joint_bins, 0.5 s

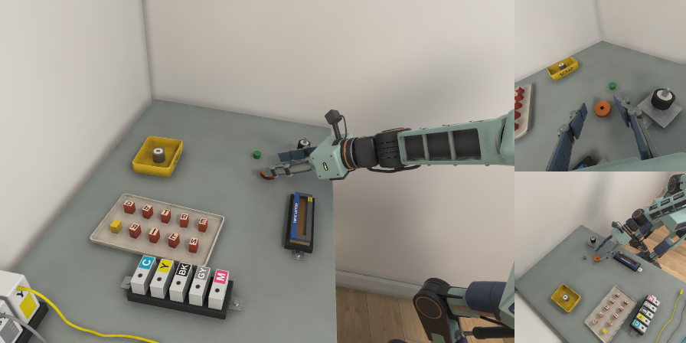R joints -76 55 -64 125 155 32 71, 616 188 849, 82 10 -56, 12 -99 0, 62. Torso joints 244. Base. Camera 254 765 1364, 46 -63 -63, -75 -65 10

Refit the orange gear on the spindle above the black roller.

137 142 136 118 136 132 129 115 128 128 128 128
